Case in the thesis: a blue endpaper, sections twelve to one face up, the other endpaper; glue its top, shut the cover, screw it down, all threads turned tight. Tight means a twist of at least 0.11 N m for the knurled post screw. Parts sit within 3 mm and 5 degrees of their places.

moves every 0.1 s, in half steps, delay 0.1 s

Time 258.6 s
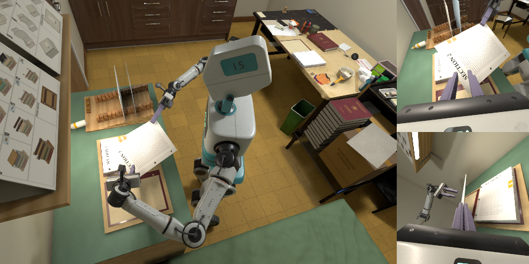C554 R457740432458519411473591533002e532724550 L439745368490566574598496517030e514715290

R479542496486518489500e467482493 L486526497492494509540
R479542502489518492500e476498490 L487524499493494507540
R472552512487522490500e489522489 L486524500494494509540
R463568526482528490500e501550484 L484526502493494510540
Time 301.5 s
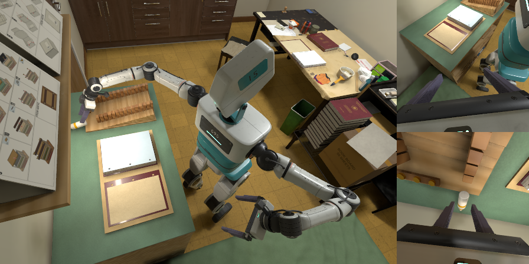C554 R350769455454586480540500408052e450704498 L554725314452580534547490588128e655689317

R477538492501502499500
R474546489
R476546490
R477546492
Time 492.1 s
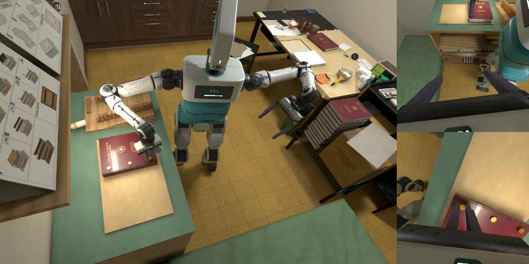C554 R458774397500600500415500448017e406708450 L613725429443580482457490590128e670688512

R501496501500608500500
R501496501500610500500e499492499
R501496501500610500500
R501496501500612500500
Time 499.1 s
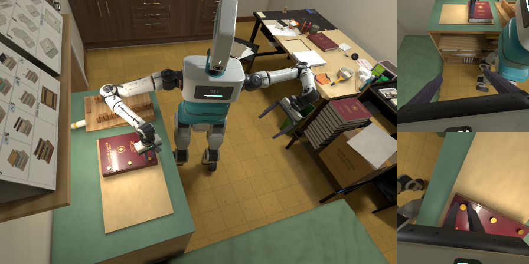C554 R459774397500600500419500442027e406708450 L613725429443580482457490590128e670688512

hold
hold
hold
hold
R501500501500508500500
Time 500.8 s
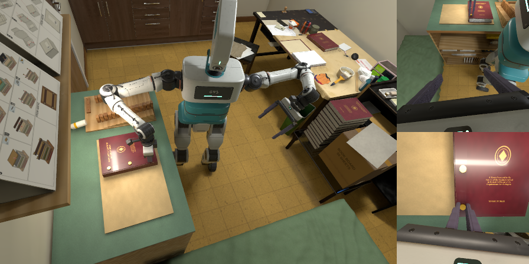C554 R458774397500600500492500600018e405708450 L613725429444580482457490590128e670689512

R503496500499612499500
R503496500500610500500
R501496499500610500500
R501496499499610499500
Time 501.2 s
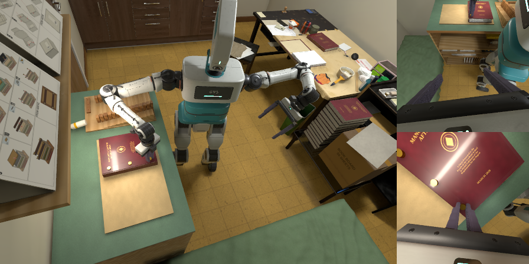C554 R458774397500600500568500573018e405708450 L613725429443580482457490590128e670689512

R501496499499612499500e501492499
R501496499500612500500
R500498500500612500500
R501498501500612500500
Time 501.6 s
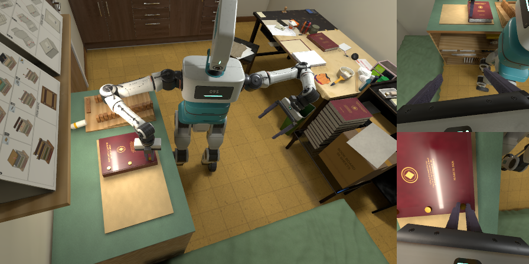C554 R458774397500600500600500499018e405708450 L613725429443580482457490590128e670688512

R501498501500610500500
R501498501500610500500
R503498500499612499500
R501498499499612499500
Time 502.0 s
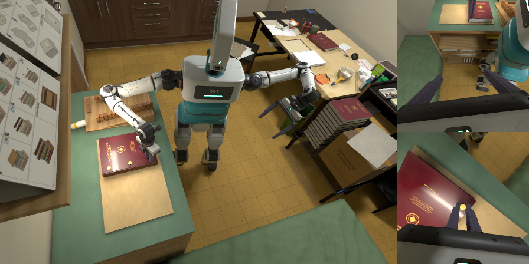C554 R459774397499600500567500426018e406709450 L613725429443580482457490590128e670688512

R501498499500612500500
R500498500500612500500e500496500
R500498500500612500500
R499498499500604500500
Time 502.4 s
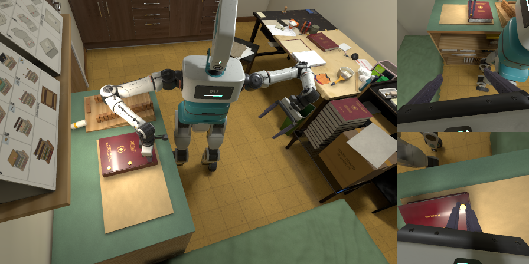C554 R459774397500600500490500401018e406709450 L613725429443580482457490590128e670688512

R500500500500566500500
hold
hold
hold
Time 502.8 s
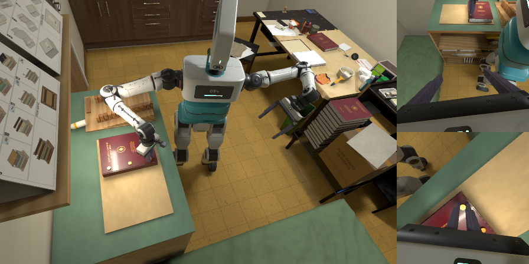C554 R459774397500600500452500412017e406709450 L613725429443580482457490590128e670688512

hold
hold
R499500501
hold
hold
R499500501500500500510
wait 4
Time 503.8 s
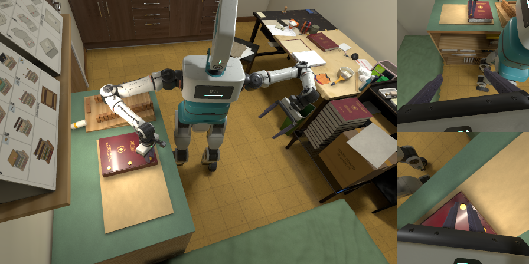C554 R458774397500600500452500412027e406709450 L613725429443580482457490590128e670688512

hold
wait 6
R501500499500454500500
R501500499500408500500
R500502500500392500500
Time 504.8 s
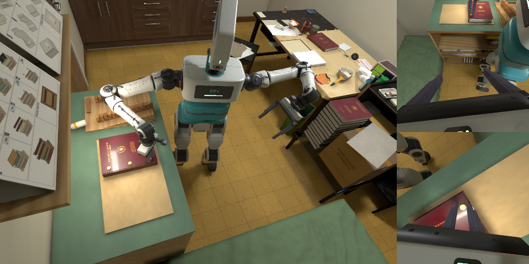C554 R459774397500600500474500403027e406709450 L613725429443580482457490590128e670688512

R500502500500390500500e500492497
R500500500500390500500
R499498499500390500500
R500500500501390501500
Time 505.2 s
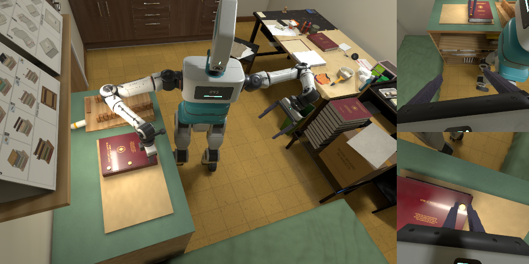C554 R459774397500600500554500416027e405708450 L613725429443580482457490590128e670689512

R500502500501390501500
R500502500500390500500
R500500500500390500500
R500500500500392500500
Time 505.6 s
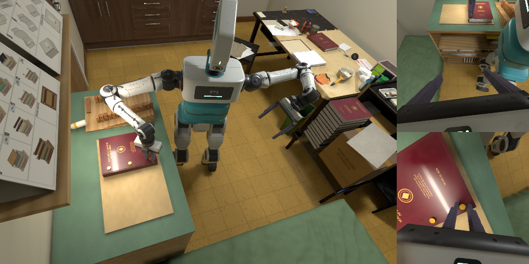C554 R459775397500600500599500483027e406709450 L613725429443580482457490590128e670689512

R500500500500398500500
R500500500500436500500
R500500500500478500500
hold
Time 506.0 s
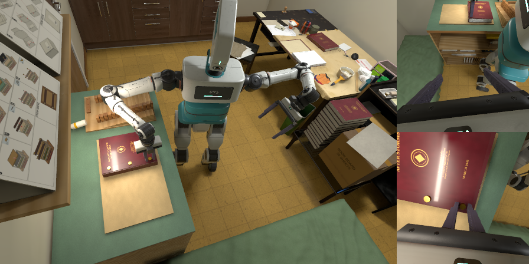C554 R459775397500600500591500541027e406709450 L613725429443580482457490590128e670689512

R500500500500500500473
hold
hold
hold
hold
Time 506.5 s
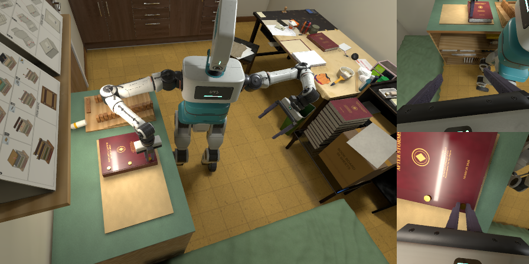C554 R459775397500600500591500541018e406709450 L613725429443580482457490590128e670689512

hold
R500500500500508500500e500494500
R500498500500546500500e500494500
R500498500500588500500
R500498500500608500500
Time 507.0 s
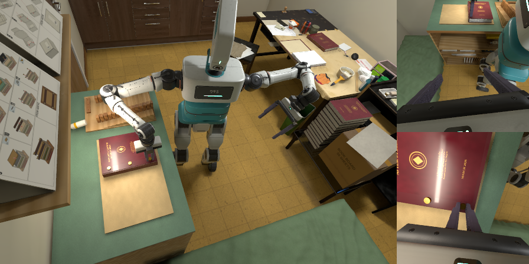C554 R459775397500600500596500528018e406708450 L613725429443580482457490590128e670688512

R501496501500612500500
R503496500500612500500
R501498499500612500500
R501498499499610499500e500494500
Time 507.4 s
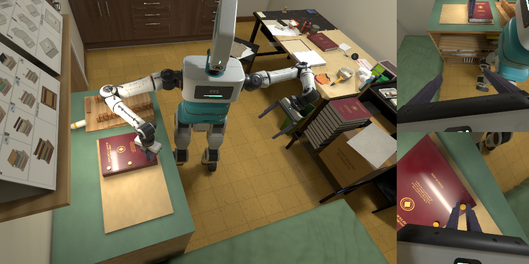C554 R458774397499600500586501449018e406709450 L613725429444580482457490590128e670688512

R501498499499610499500
R501498499500612500500
R501498499500612500500
R501500499499612501500
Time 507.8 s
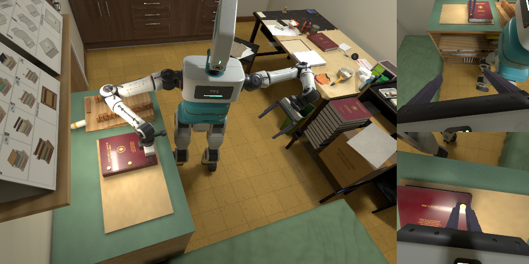C554 R458774397500600501521501402018e406709450 L613725429444580482457490590128e670688512

R501500499499604501500
R500500497500566500500
R499500499
hold
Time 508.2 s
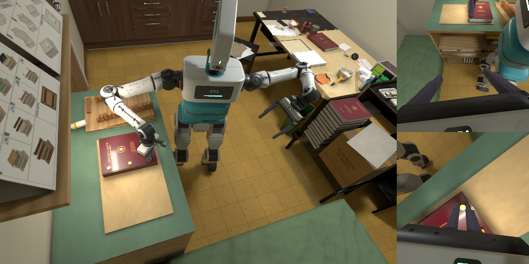C554 R459774397500600501454500411018e406709450 L613725429443580482457490590128e670688512

hold
R499500499500502500510
hold
hold
hold
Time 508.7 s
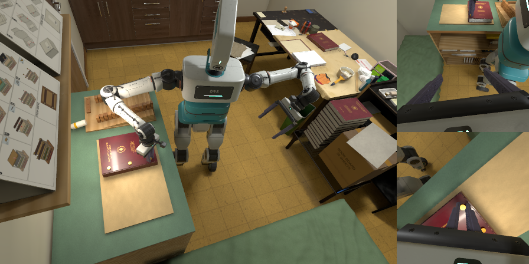C554 R459774397500600501452500412019e406709450 L613725429443580482457490590128e670688512

hold
hold
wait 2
R499480501500490500503
R497462500499476499500
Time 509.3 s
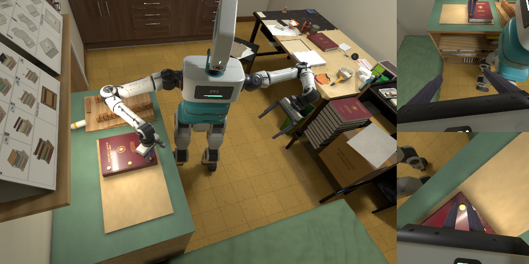C554 R459774397500600501452500412027e406709450 L613725429443580482457490590128e670688512

R489458497499452499500
R479462493499428501500e494486509
R470468490500420500500e497482506
R465476488501418501500
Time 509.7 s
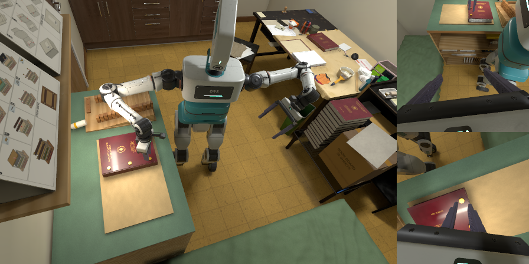C554 R455765396500600499492499400030e405707451 L613725429443580482457490590128e670688512

R462486488500418500500
R459494485500418500500
R456504485500416500500
R459510485500416500500
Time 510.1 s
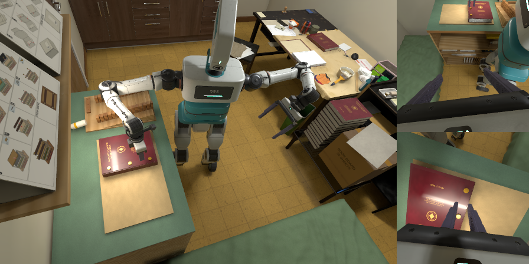C554 R447762393501600500552500414030e404705454 L613725429443580482457490590128e670688512

R460518486499418501500
R462524488499418501500
R466526489500416500500
R469528489500420500500
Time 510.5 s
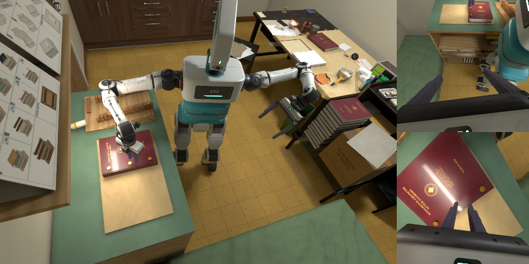C554 R438766390501600500592499461030e403706456 L613725429443580482457490590128e670688512

R474526492499434501500
R483520495499450501500
R491510497499472501500
hold
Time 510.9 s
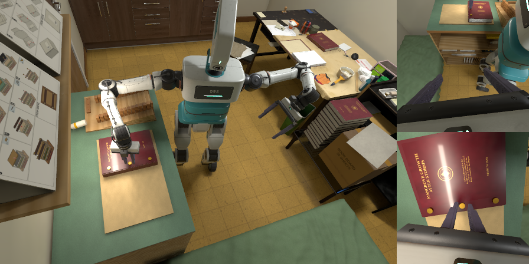C554 R433771389501600500600499505030e403706457 L613725429443580482457490590128e670688512

R500500500
hold
R499502499500500500497
R499510499
R500520497
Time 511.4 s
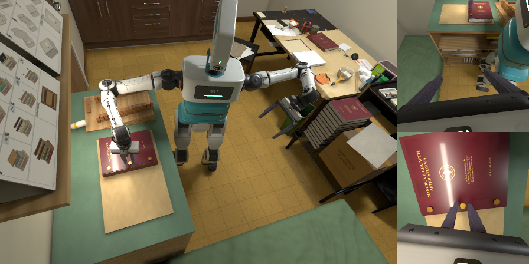C554 R433772388500600499600500507030e403707458 L613725429443580482457490590128e670688512

R500516497
hold
hold
R500498500500500500473
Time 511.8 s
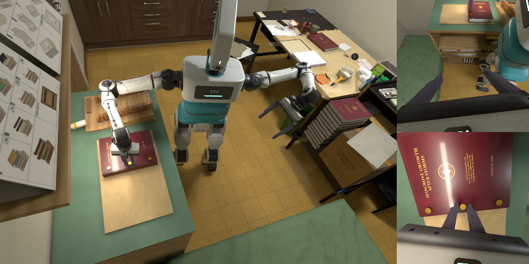C554 R433775388500600500600500507027e403707457 L613725429443580482457490590128e670688512

hold
hold
hold
R500500500500508500500
R500500500500546500500
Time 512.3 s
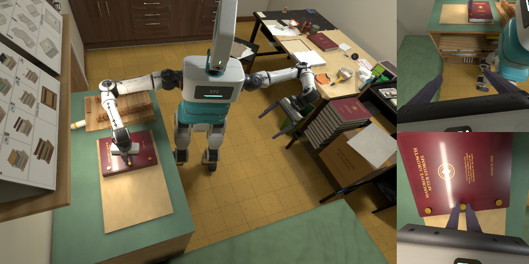C554 R433775388500600500600500507018e403707457 L613725429443580482457490590128e670688512

R500500500500588500500
R500500500501608499500e500494497
R500500500501610499500
R500500500500612500500
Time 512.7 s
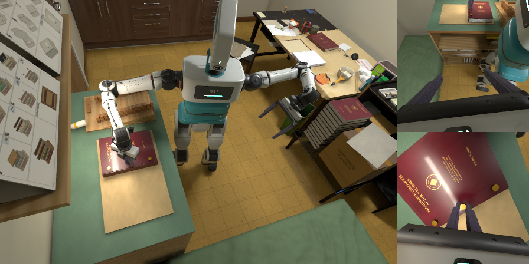C554 R433775388500600500589500454018e403707457 L613725429443580482457490590128e670688512

R500500500500612500500
R501500499501612499500
R501500499500610497500
R501500499499610499500
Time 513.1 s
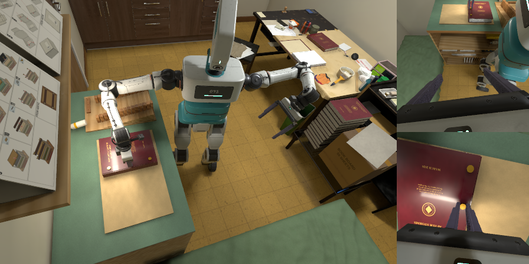C554 R433775388500600501526500403018e403707457 L613725429443580482457490590128e670688512

R501498499500612500500
R500498497500612500500
R500500497500604500500
R500500497499566501500
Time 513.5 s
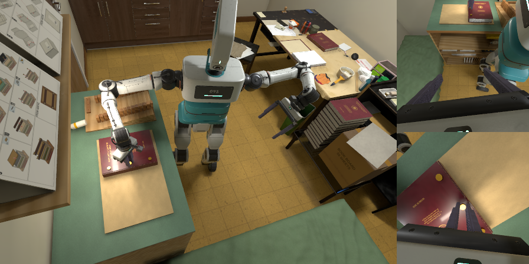C554 R433775388501600500447501415018e403707457 L613725429443580482457490590128e670688512

R499500499499524501500
R499500499
hold
R499500499500500500511
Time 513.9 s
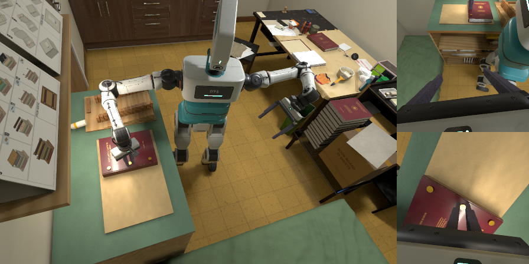C554 R433775388501600500424500434018e403707457 L613725429443580482457490590128e670688512

hold
hold
hold
hold
hold
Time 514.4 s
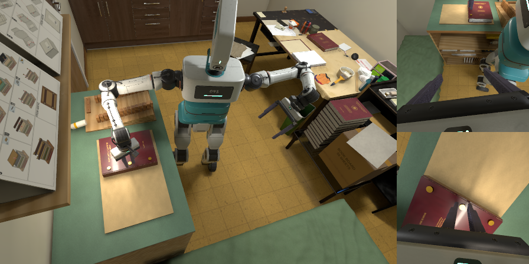C554 R433775388500600500424500435029e403707457 L613725429443580482457490590128e670688512

R500496500
R500480500500490500500
R497464500500478500500
R489460497501454501500e499486496
R479462493501430501500
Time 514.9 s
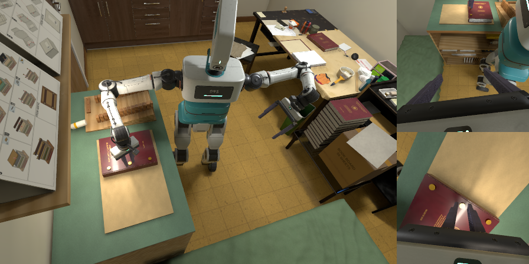C554 R433770388501600499430500429029e403707457 L613725429443580482457490590128e670688512

R472466489500420500500
R466476489500418500500
R462486488500418500500
R459494485500418500500
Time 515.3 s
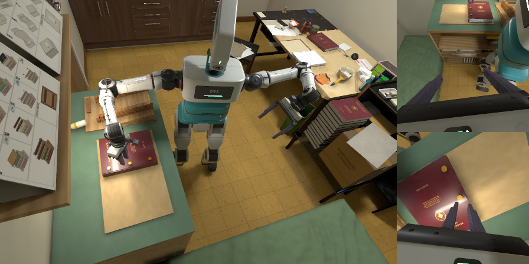C554 R427763386501600500479500402029e403705457 L613725429443580482457490590128e670688512

R457502486500418500500
R457510486501416501500
R460518486499416501500
R464522485499418501500
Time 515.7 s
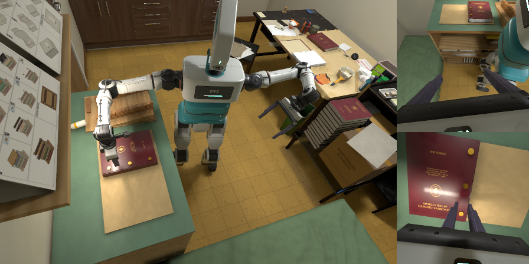C554 R417763383501600501540500408029e403705456 L613725429443580482457490590128e670688512

R465526488499418501500
R469528489500420500500
R473526490500434500500
R482520493499450501500
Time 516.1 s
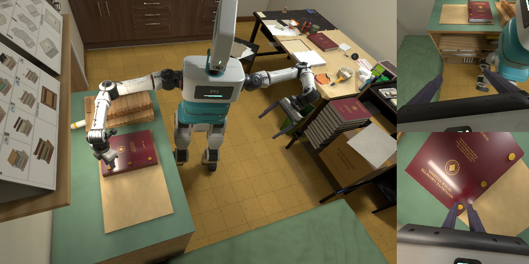C554 R410769380501600500586500449029e404707455 L613725429443580482457490590128e670688512

R491510497499472501500
R497502500
hold
hold
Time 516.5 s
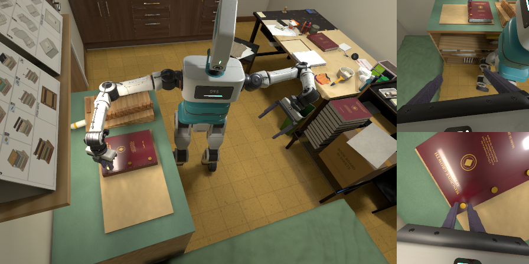C554 R407772379500600500595500470029e404707454 L613725429443580482457490590128e670688512

R500512500
R500520500500500500472
R500516500
hold
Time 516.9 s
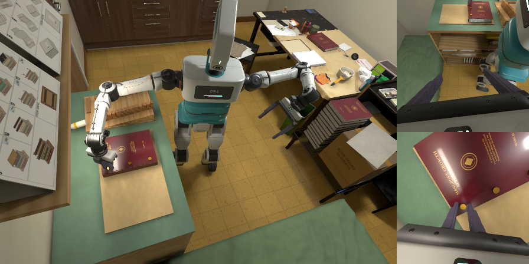C554 R407774379500600500595500470029e404708454 L613725429443580482457490590128e670688512

R501500499
hold
hold
R499500499500508500500e500494497
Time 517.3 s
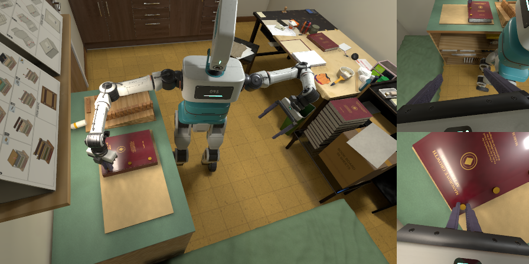C554 R407775379500600500595500470017e404708454 L613725429443580482457490590128e670688512

R499500499500546500500e500492497
R499500499500588500500
R499500499500608500500
R499500499500610500500
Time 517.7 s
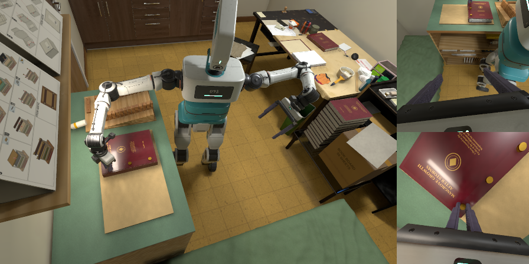C554 R407775379500600501574500433017e404707454 L613725429443580482457490590128e670688512

R499500499501612501500
R499500499501612501500
R501500499500612500500
R501500499499610501500
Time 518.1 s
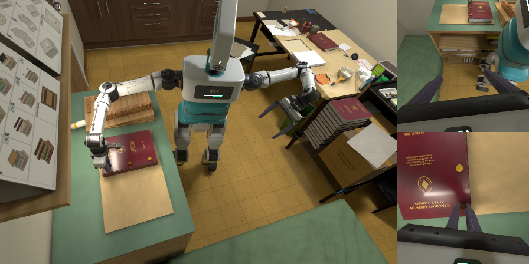C554 R407775379500600501500501400018e404708454 L613725429443580482457490590128e670688512

R501500499500610500500
R503500497500612500500e499494501
R500500497499612501500
R499500499499604501500
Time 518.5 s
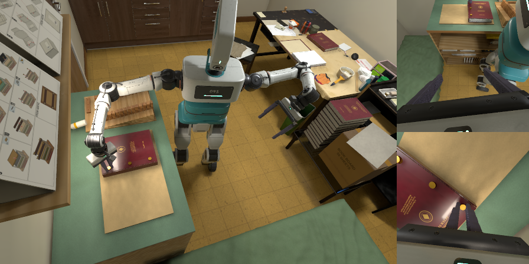C554 R408775379500600501426501433018e404707454 L613725429443580482457490590128e670688512

R499500499499566499500
R499500499499524499500
hold
hold
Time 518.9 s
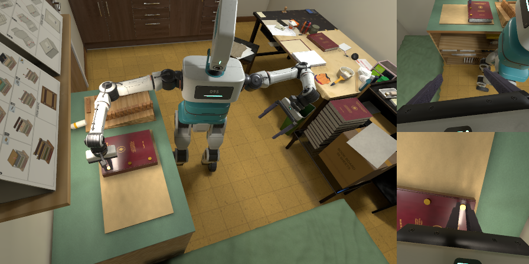C554 R408775379501600500406501466018e404707454 L613725429443580482457490590128e670688512

R500500500501500501511
hold
hold
hold
R500496500
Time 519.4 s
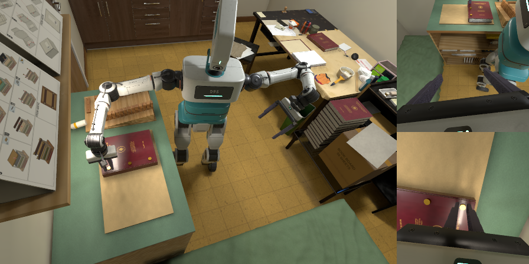C554 R407775379501600500406501466029e404707454 L613725429443580482457490590128e670688512

R500478500500490500500
R504458501500474500500
R511446506500450500500
R521442510500426500500
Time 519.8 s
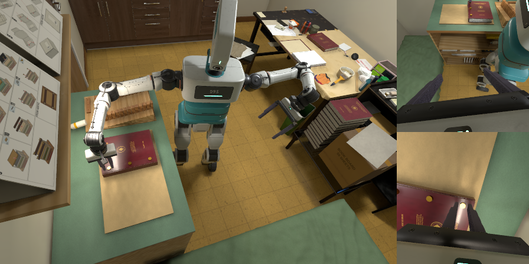C554 R408770379500600500409501458029e404707454 L613725429443580482457490590128e670688512

R531446514500416500500
R540452514500414500500
R545462517500414500500
R551468519501414499500
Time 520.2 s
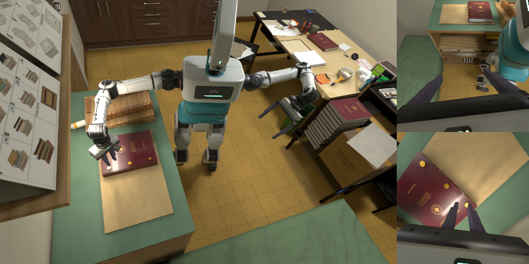C554 R414758382500600500449500414029e403705455 L613725429443580482457490590128e670688512

R555478521501414499500
R558486521500414500500e499494499
R560496522501414501500e497492500
R560502522501414499500
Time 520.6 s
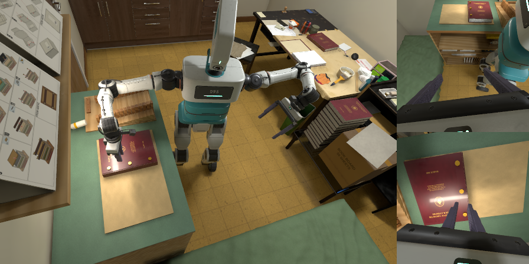C554 R426753386500600500513500401029e403704455 L613725429443580482457490590128e670688512

R561512521501416499500
R558520521501416499500
R554526519501414499500
R552532518500414500500
